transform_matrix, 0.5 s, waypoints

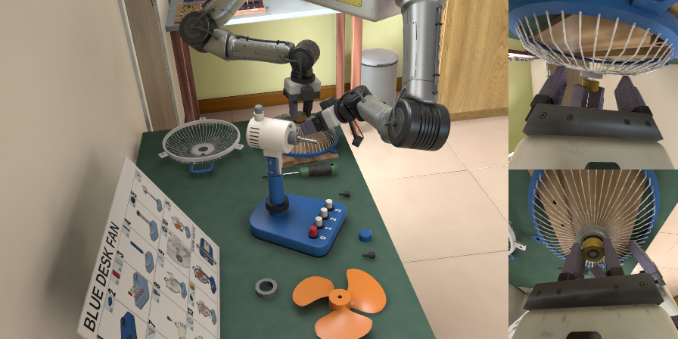R 171 -55 97, 10 -5 -99, -96 27 -11, 32. L 156 -7 74, 33 -78 -54, 94 34 8, 80. Base. Camera 983 1041 812, -42 -72 -55, -83 55 -9
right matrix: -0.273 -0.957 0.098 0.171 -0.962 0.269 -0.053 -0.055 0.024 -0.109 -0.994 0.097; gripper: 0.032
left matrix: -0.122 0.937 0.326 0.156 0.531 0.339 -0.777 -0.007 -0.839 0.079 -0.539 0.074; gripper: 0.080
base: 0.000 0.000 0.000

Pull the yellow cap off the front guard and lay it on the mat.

right matrix: -0.273 -0.957 0.097 0.170 -0.962 0.269 -0.052 -0.053 0.024 -0.108 -0.994 0.109; gripper: 0.000
left matrix: -0.122 0.938 0.326 0.156 0.530 0.339 -0.777 -0.007 -0.839 0.078 -0.538 0.074
